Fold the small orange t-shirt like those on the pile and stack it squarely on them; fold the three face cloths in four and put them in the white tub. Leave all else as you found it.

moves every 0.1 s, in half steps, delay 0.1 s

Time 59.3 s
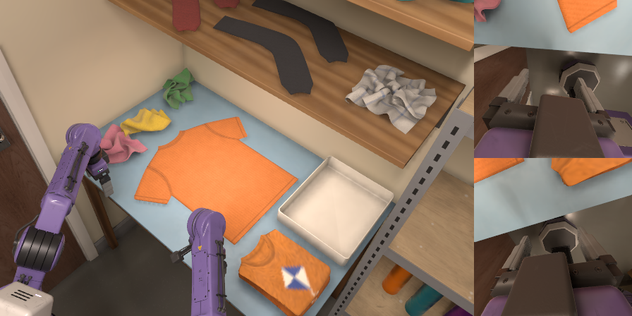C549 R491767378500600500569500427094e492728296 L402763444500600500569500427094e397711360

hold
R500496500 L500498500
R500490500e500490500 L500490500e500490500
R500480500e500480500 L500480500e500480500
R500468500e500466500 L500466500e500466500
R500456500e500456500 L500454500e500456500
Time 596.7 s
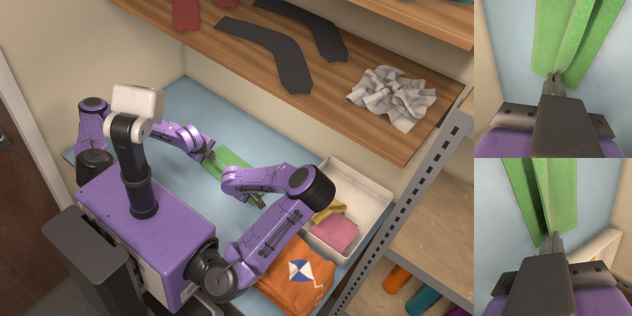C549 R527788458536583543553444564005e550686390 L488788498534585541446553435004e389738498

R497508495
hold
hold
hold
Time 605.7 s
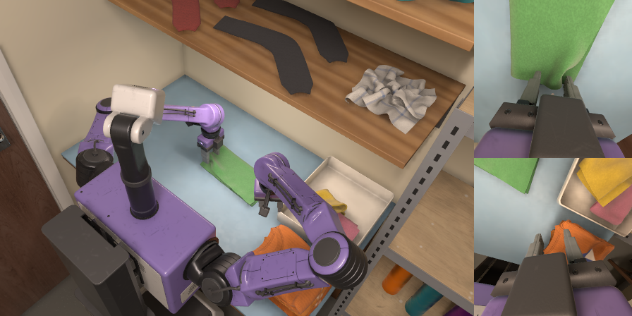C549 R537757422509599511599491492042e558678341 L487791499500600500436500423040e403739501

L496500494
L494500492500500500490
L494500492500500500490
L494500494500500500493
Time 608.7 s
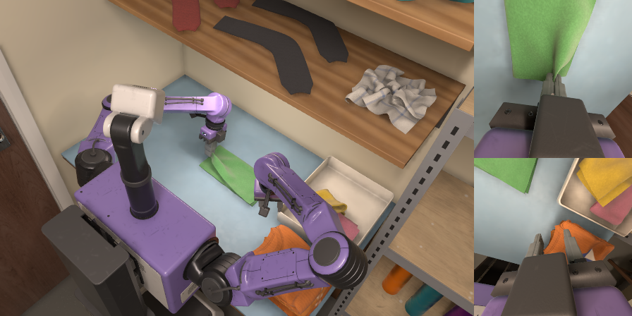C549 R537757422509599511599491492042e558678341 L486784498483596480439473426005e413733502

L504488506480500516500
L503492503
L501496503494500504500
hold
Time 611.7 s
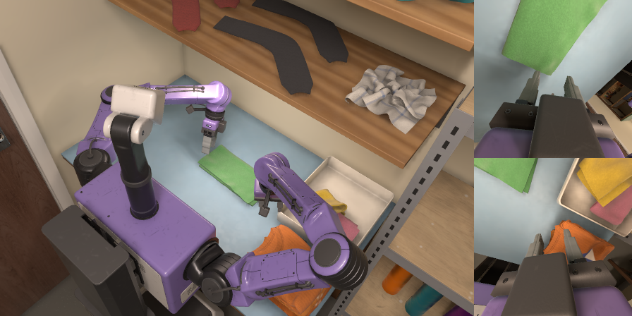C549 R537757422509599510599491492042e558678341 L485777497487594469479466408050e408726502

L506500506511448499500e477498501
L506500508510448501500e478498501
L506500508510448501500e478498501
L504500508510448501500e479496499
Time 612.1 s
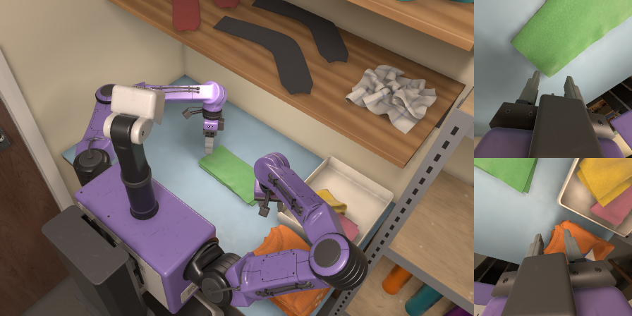C549 R537757422509599511599491492042e558678341 L486777498495596472506472404050e405726502

L504502506510450501500
L504502506510450501500
L504502506511448499497
L506502506511448499497
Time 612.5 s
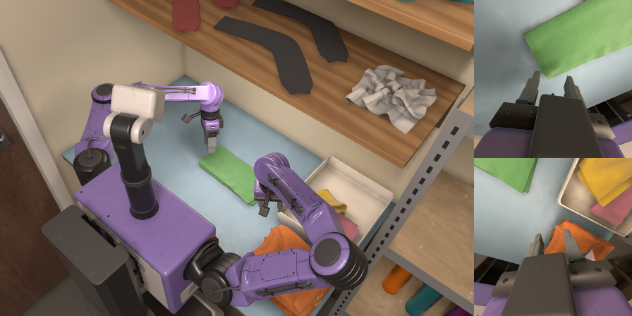C549 R537757422509599511599491492042e558678341 L487777499502597477532478408050e402725502

L504502506510448501500e484498499
L506500508510448501500
L504500508510450501500
L504500506510452501500
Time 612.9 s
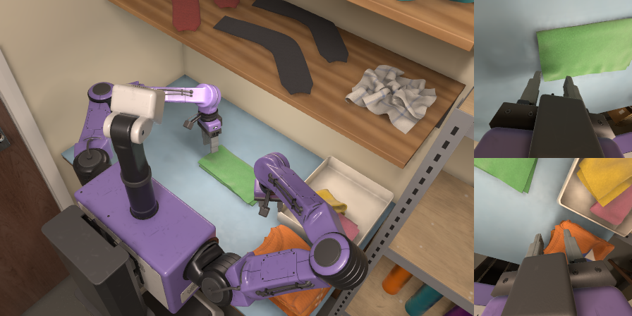C549 R537757422509599511599491492042e558678341 L487778500507598484557483420047e400724502

L504500506508458501500
L503500503506466500500
L503500503504476499500
hold
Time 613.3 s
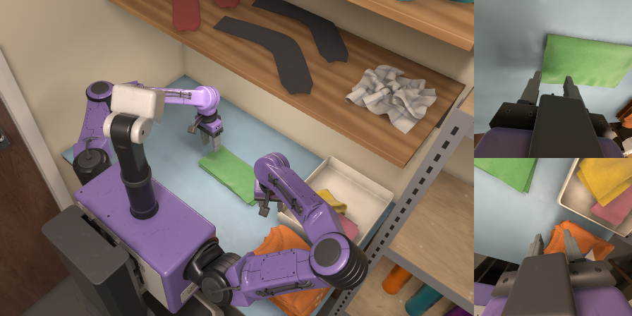C549 R537757422509599511599491492042e558678341 L488778501509599490574486434047e399722501

hold
hold
hold
hold
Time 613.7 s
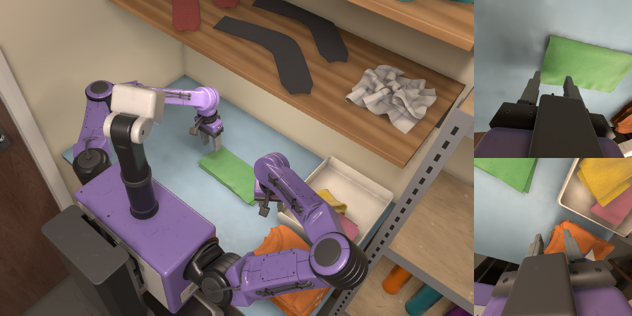C549 R537757422509599511599491492042e558678341 L488778501510599491576487437047e399722501

L499508502
L499520502
L499536502502500501500
L499550502502500501503e501526503
L500560500
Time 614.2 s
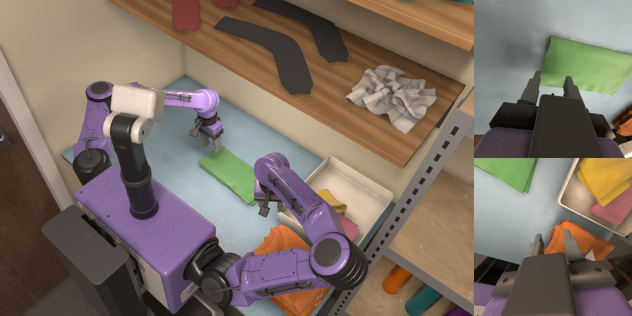C549 R537757422509599511599491492042e558678341 L488782501510599491576487437049e399724501

L499562502
L502554501
L500542500
L500526500
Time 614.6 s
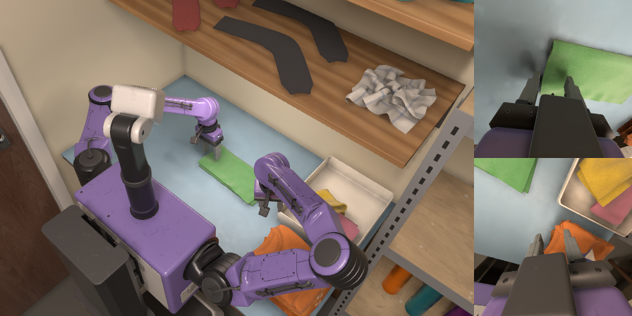C549 R537757422509599511599491492042e558678341 L488791502509599492576487437050e400727501

L500514500
hold
hold
hold
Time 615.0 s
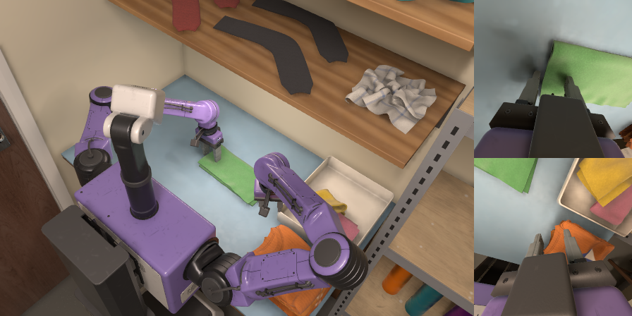C549 R537757422509599511599491492042e558678341 L488793502510599492576487436050e400728501

hold
L500502500
L500504500
L501508498
L501508498
L501508498
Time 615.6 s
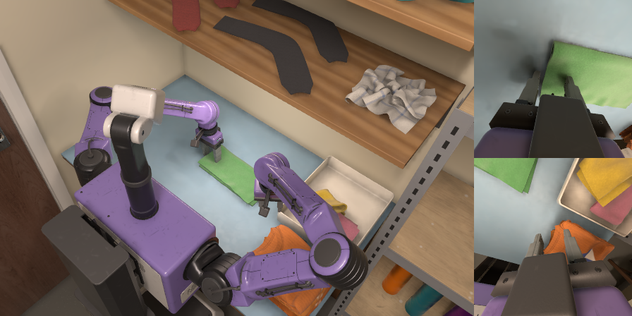C549 R537757422509599511599491492042e558678341 L488793502510599492576487436050e400728501

L500508500
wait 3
L500506500
hold
hold
L501506498499500497495
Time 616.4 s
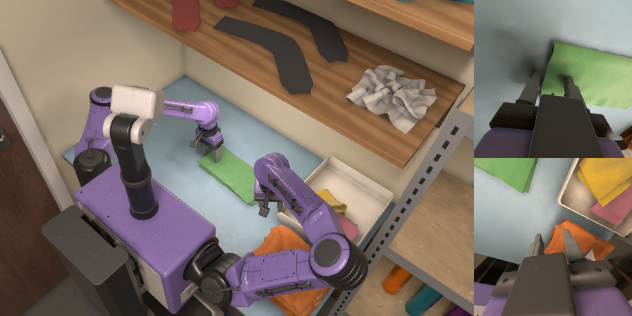C549 R537757422509599511599491492042e558678341 L488794502509599492576488436050e400728502

L503506497
L506506496497500497495
L506506494496500494500
R502500501 L508504494496500494494
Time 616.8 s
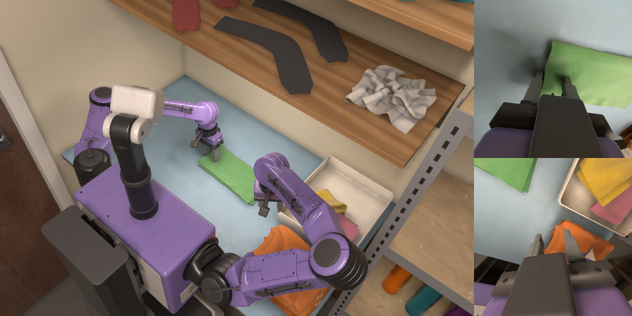C549 R537757422510599511599491492042e558678341 L488794501511599492576486437041e400728501

L509504492494500494500
L508504494494500494495
L508506494494500492500
L508506494494500492495
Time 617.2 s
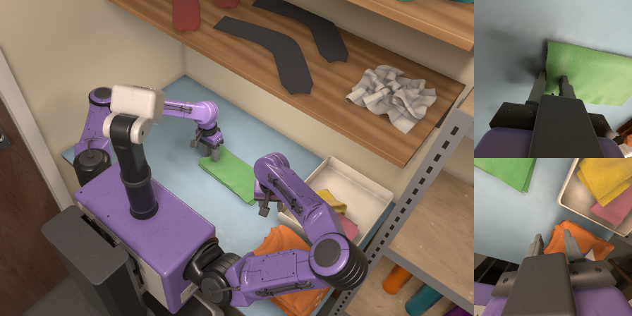C549 R537757422509599511599491492042e558678341 L489793501514598489576482437031e399729501

L508504494492500491500
L508504494492500491495
L509504492
L508504494497500497495
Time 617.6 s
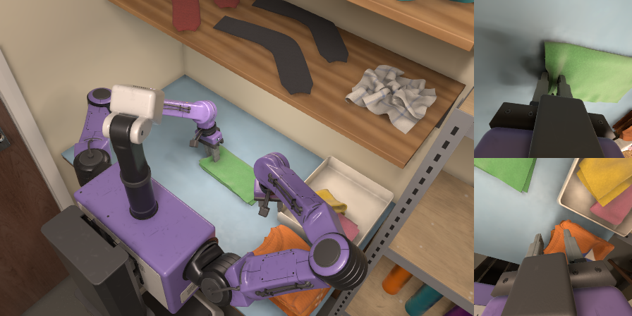C549 R537757422510599511599491492042e558678341 L490793500518597486575477438021e398730501

L509504492
L508502494501500498495
L508502494501500498500
L506502496501500498494
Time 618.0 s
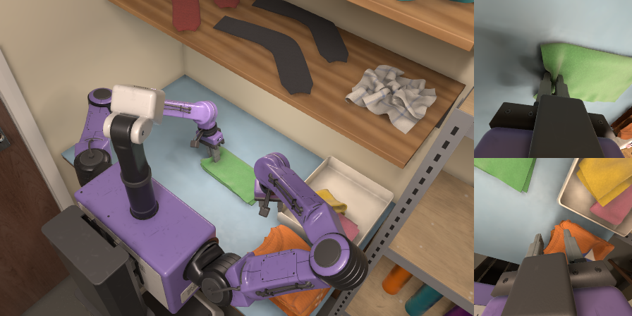C549 R537757422509599511599491492042e558678341 L492793499518597485575476438013e398730501

L506502494500500500494
L506504496
hold
hold
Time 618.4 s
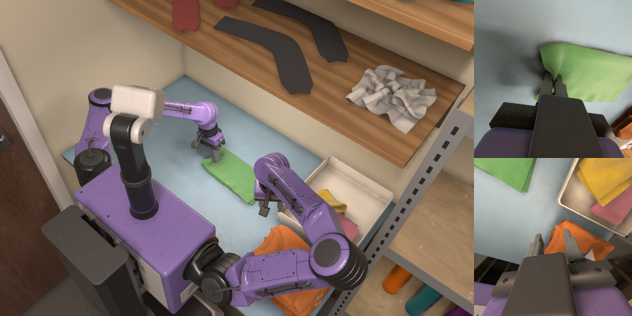C549 R537757422509599511599491492042e558678341 L492793498519597485575476438009e399730501

hold
hold
L501506498
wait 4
R503500499500502500500 L503500499
R503500497500504500500 L503496497
R506500496499506502500e507508492 L509486492501500503500
R507500492501510503500e510514489 L515474488504500506500
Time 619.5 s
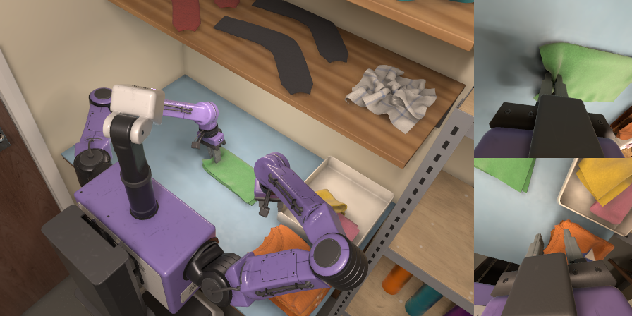C549 R537757422510599510599491491042e558678340 L493793498519597485575476438008e400729501

R508498488501512504500e514520484 L520464484506500508500
R512498483499514504500e513522481 L523456480506500508500
R513498481499516504500e513524479 L526454479506500508500
R512498483499518504500e513524479 L527454477506500508500
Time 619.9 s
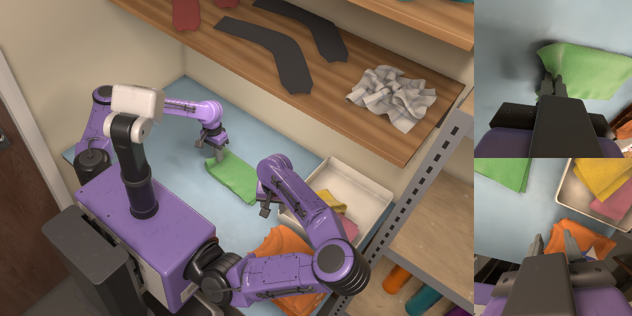C549 R539757420508599510599493484042e560682337 L496788495515598488575481437008e405726502

R512498483499518504500e511524479 L527456475509500511500
R515498482499518504500e511524479 L529456476510500514500
R515498482499518504500e511524479 L532456473514500515500
R515498482499518504500e511526479 L533454471513500517500
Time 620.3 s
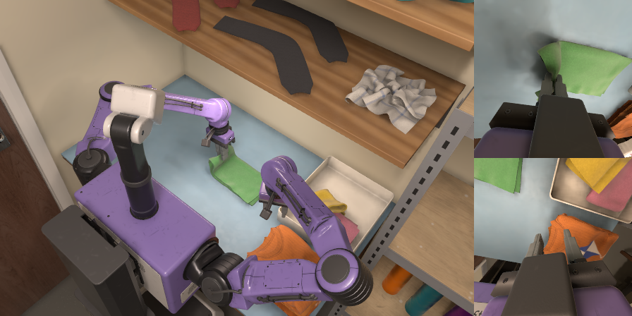C549 R541756417507599509597495475042e562686334 L500781492509599492576488437008e413720502

R515498482499518504500e511526480 L535456470515500518500
R515498482499518504500e509526480 L535460470515500518500
R515498480499518504500e508526477 L536468468517500518500
R513498479499518504500e508528477 L537476466517500518500
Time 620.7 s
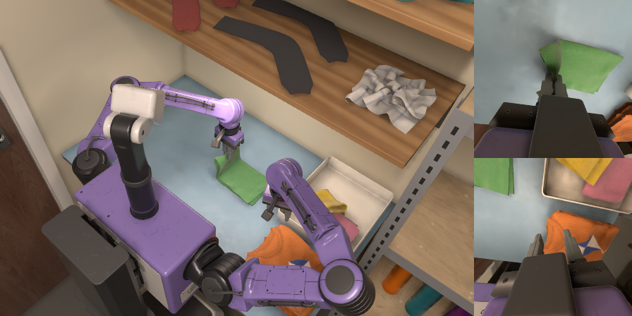C549 R543756415506600508594497465042e564690330 L506774487499600500577500436008e425714499

R516498478499518502500e506528477 L537488464518500521500
R516498478497520501500e508528477 L539498465520500523500
R518498477497520503500e508530477 L541510465521500524500
R518498477497522503500e508532477 L542516463521500524500
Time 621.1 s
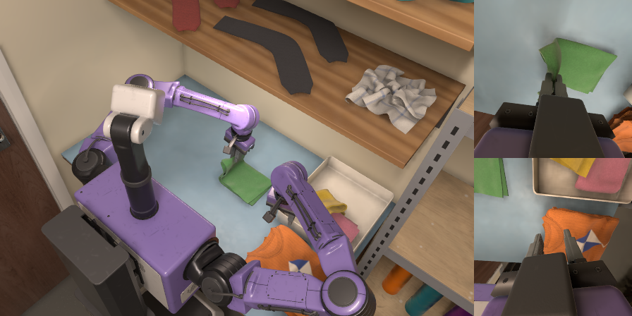C549 R546756411505600506590498456042e565694327 L512772482488599509576515437008e439709494

R518498477497522503500e506532477 L542524463523500525500
R516498478497522503500e505530479 L540526463523502525500
R515496480499518504500e503530478 L539528465520502523500
R514496484499516502500e503526484 L537528466518502521500
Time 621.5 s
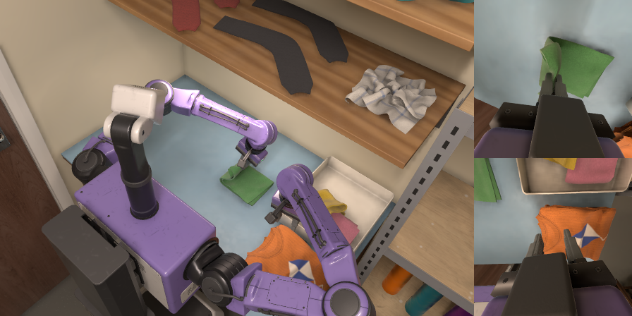C549 R548755408503600504584500446042e566699323 L518776476474594521572533440008e454708484

R511498485499514502500e503526486 L536532468517500518500
R511498487497512501500e504522489 L534532467516500516500
R508498488497512501500 L531532470514500515500
R507498492497510501500 L528530473513500513500
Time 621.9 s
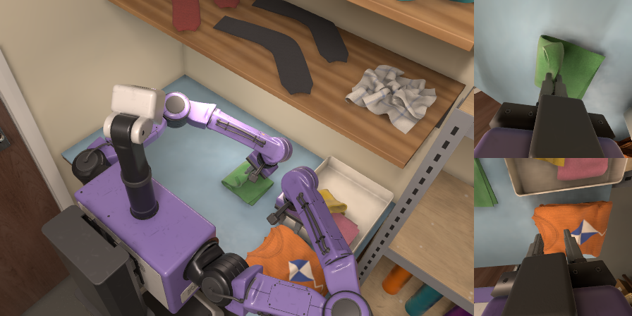C549 R550755405503600504580500440042e566703321 L524781471465589529568546443008e465712473

R504500493 L522524480509500509500
R501500496500506500500 L515518486506500506500
R501500498
R500498500500502500500
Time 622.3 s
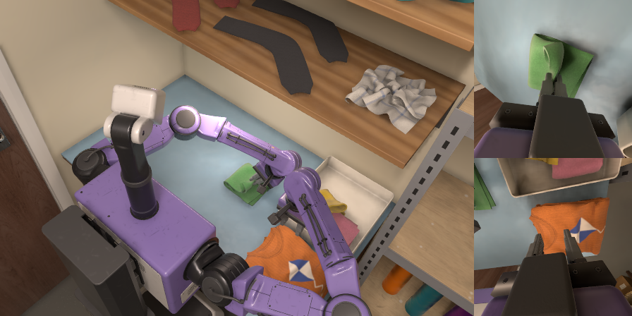C549 R551755404502600503577500436042e566704320 L527785468460585533566552445008e470715466

L501502498502502501500
R500500500
hold
L500500500
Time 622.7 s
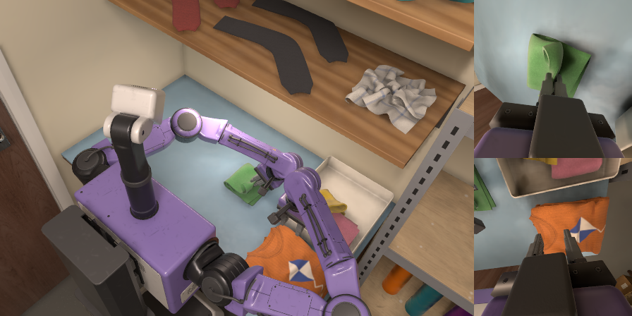C549 R551755404502600503577500436042e566704320 L528785468460585534565553445008e471715466

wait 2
L500500500
L503500499
L505500497499498502500
L506500494500498500503
L508500494497498497500
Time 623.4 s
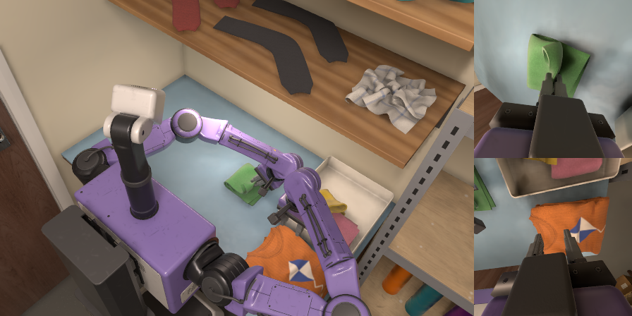C549 R551755404502600503577500436042e566704320 L528785468459585534565553446008e471716465

L508498494494500494511
L508498494492500491500
L506498494491500489507
L509498492491500489500
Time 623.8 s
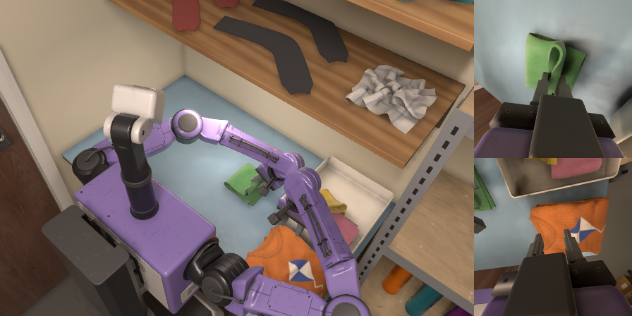C549 R551755404502600503577500436042e566704320 L529785467462587531567549444028e471715466

L512498489489500488500e490502518
L518498485489500488500e491508514
L523500480488500485500
L529502476486500485500
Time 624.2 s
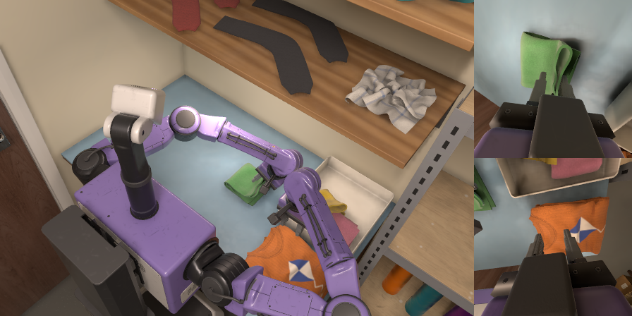C549 R551755404502600503577500436042e566704320 L532785465468591526570542442028e469716468

L532502473487500483503
L532500473485500482500
L530494472484500480500
L525474477482500479500
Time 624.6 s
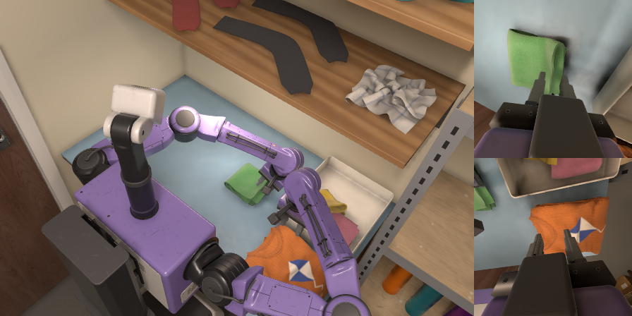C549 R551755404502600503577500436042e566704320 L537785461476595519573531439031e469717469

L516454482482500477500e474482533
L499438496482500479500e459472547
L482432509484500480503e446472560
L462432525486500485500
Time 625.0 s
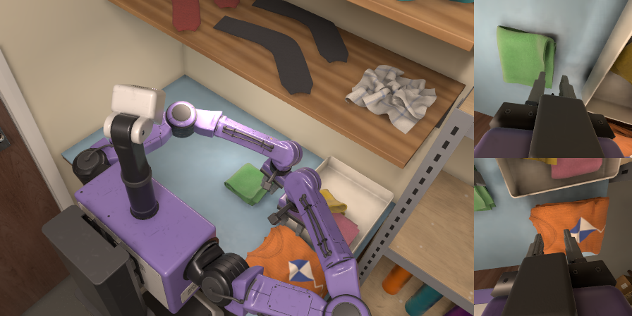C549 R551755404502600503577500436042e566704320 L539778458487599510576516437031e464713475

L451438532487500487503
L453450533491500491500
L461464527
L475480517497500497500
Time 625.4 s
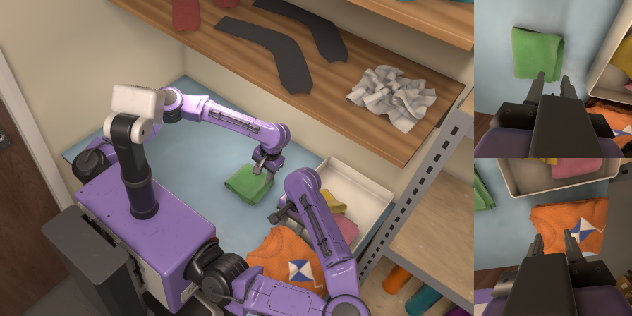C549 R551755404502600503577500436042e566704320 L532769463495600504577506436035e453709484

hold
hold
hold
hold
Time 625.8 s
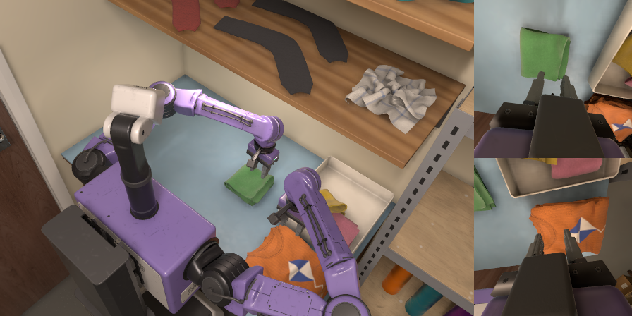C549 R551755404502600503577500436042e566704320 L530767464496600503577505436035e451708486

R496498507 L491498508
R490500516 L480496516500498500503e478500516
R483500532498500499500 L461492533e459500528
R475502551496500499500 L441488550499500497503e435500542
R464504570495500496500 L424484569e414500549
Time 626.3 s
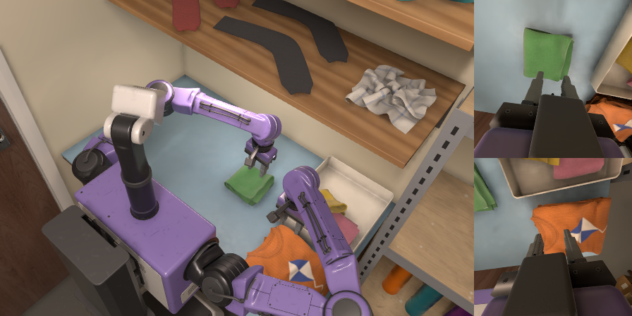C549 R550755407502600502577500436042e566699325 L526766467496600503577505437041e446708489

R457508585495500496500 L411482582497500497503e399500550
R452512594495500496500 L404482590e389502547
R451516597494500498500 L404482592496500499503e387504540
R448520599494500498500 L403482594496500499500e390506533
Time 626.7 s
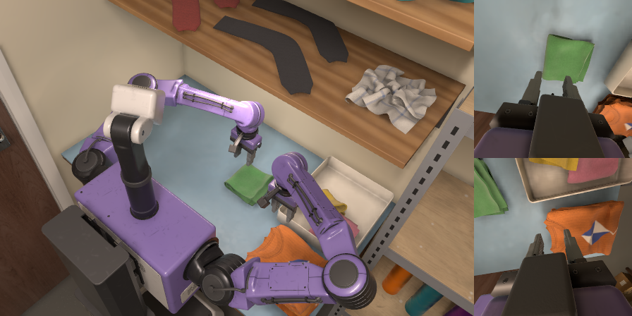C549 R544756420505600498576495436042e565687344 L513764480498600502577503436047e429708497

R447522600495498496500 L405484595496500499503e392510525
R447524602495498496500 L408486593499500497500e397512518
R446524604495498496500 L409488594e403514512
R445526606496500494500 L411488595501500498500e405514506
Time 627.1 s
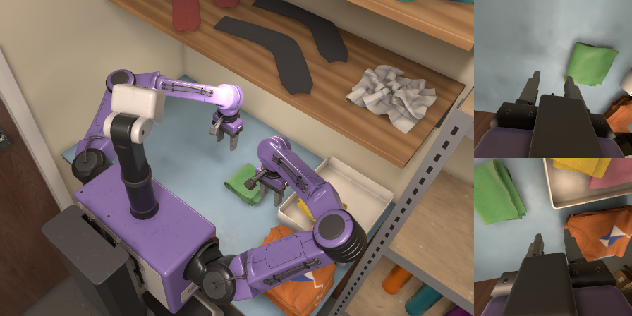C549 R536760435507600494577491436042e560682365 L498761494500600500577500436050e413710500

R445530608494500492500 L415490596503500499505e413516502
R444536610494500492500 L417490597503500497500e418516498
R444542612494500492500 L421492598505500497500e423518495
R443548614494500492500 L424492601505500497500e437514494
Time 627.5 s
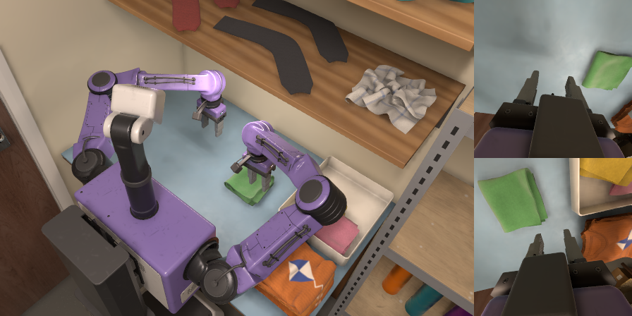C549 R527764452511599490576485437042e551683387 L485760509501600501577500436055e399712500

R445550614493500489500 L428492600505500497504e446514492
R449552609495500490500 L436492597505498497500e454514493
R452548598495500490500 L444494585
R464538576 L457496566503500497500
